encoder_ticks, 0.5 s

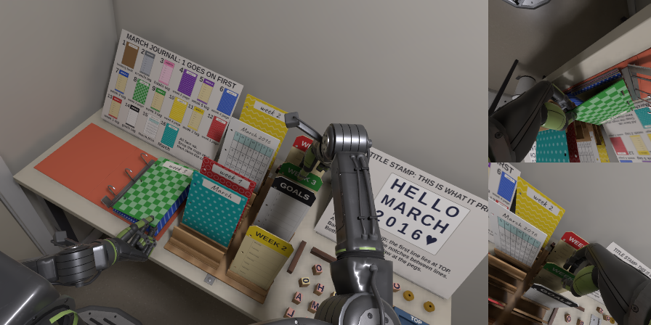R joints 85 55 -74 82 76 -72 29, 588 -330 247, -12 9 -99, 99 -1 -12, 16, tips 15 32 124, 24 62 125, 6 62 125, -10 40 66, -21 39 59. L joints -6 5 -55 113 144 63 61, 374 -39 44, 100 -10 -2, 4 27 96, 0, tips 16 -39 124, 25 -49 125, 6 -51 125, -10 -43 56, -22 -42 51. Torso joints 460. Base. Camera 62 -296 824, 62 13 -77, 42 -89 19
3013,2672,1206,2976,2909,1226,2375,16,15,32,124,24,62,125,6,62,125,-10,40,66,-21,39,59,1979,2107,1417,3336,3687,2763,2745,0,16,-39,124,25,-49,125,6,-51,125,-10,-43,56,-22,-42,51,460,0,0,2048

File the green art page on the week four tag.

3013,2672,1206,2975,2910,1226,2375,15,15,31,124,24,62,125,6,63,125,-10,40,66,-21,39,59,1971,2123,1432,3343,3713,2718,2775,0,19,-73,106,17,-31,117,5,-36,116,-10,-44,56,-21,-41,52,460,0,0,2048
